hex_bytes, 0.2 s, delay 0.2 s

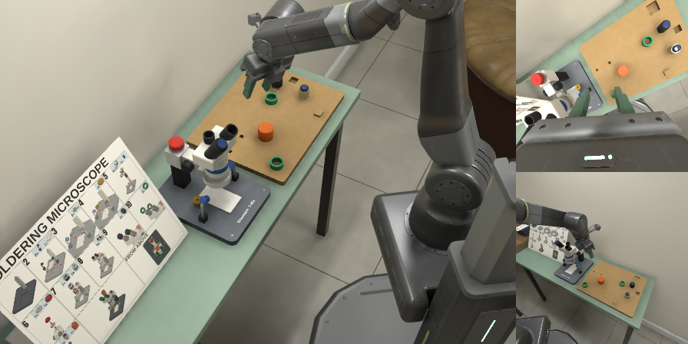R -9 1003 1089, -25 96 13, 80 13 59, 45. Base. Camera 1236, -1 77 64, 100 1 0

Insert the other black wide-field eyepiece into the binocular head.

9549BF8F27B47707E1962800800800
